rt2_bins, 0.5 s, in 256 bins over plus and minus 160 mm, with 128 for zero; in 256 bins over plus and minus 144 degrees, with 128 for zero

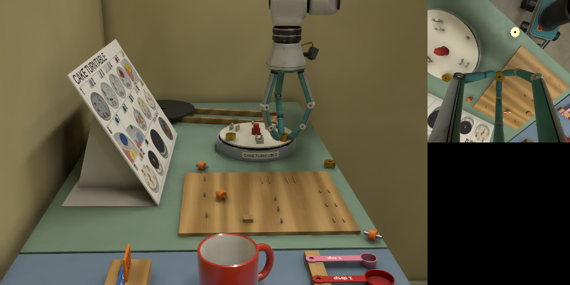R 374 -343 91, 0 1 -100, 27 96 1, 20, tips 0 -15 199, 15 9 199, -14 9 199. Base. Camera 910 558 459, -36 -87 -35, -92 38 -1

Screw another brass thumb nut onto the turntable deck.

0 112 42 128 128 128 178 248 128 128 128 128 128 128 128 128 128 128 128 128
